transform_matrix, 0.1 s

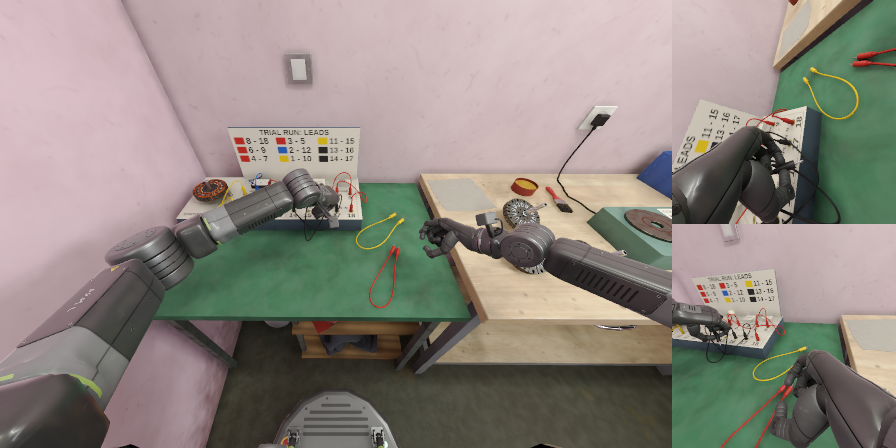R 461 -231 988, 2 67 -74, 100 -3 0, 12, tips 17 28 106, 18 66 108, 6 43 74, -10 40 66, -22 39 60. L 608 40 967, 27 24 -93, -71 71 -2, 0, tips 18 -38 106, 18 -60 107, 7 -45 63, -10 -43 56, -22 -42 51. Base. Head 0 45. Camera 76 -2 1458, 70 0 -71, 0 -100 0
right matrix: 0.020 1.000 0.022 0.461 0.738 -0.030 0.674 -0.231 0.675 0.002 -0.738 0.988; gripper: 0.012; thumb: 0.017 0.028 0.106; index: 0.018 0.066 0.108; middle: 0.006 0.043 0.074; ring: -0.010 0.040 0.066; little: -0.022 0.039 0.060
left matrix: -0.652 -0.707 0.272 0.608 -0.665 0.707 0.243 0.040 -0.364 -0.022 -0.931 0.967; gripper: 0.000; thumb: 0.018 -0.038 0.106; index: 0.018 -0.060 0.107; middle: 0.007 -0.045 0.063; ring: -0.010 -0.043 0.056; little: -0.022 -0.042 0.051
base: 0.000 0.000 0.000
head: -0.001 0.784

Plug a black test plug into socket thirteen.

right matrix: 0.019 1.000 0.024 0.461 0.738 -0.030 0.674 -0.231 0.675 0.005 -0.738 0.989; index: 0.017 0.066 0.108; middle: 0.005 0.043 0.074; ring: -0.010 0.040 0.067; little: -0.021 0.039 0.059
left matrix: -0.670 -0.598 0.440 0.627 -0.508 0.801 0.316 0.089 -0.541 -0.012 -0.841 0.970; thumb: 0.018 -0.040 0.104; index: 0.018 -0.058 0.106; ring: -0.010 -0.043 0.057; little: -0.021 -0.042 0.051
head: -0.002 0.784
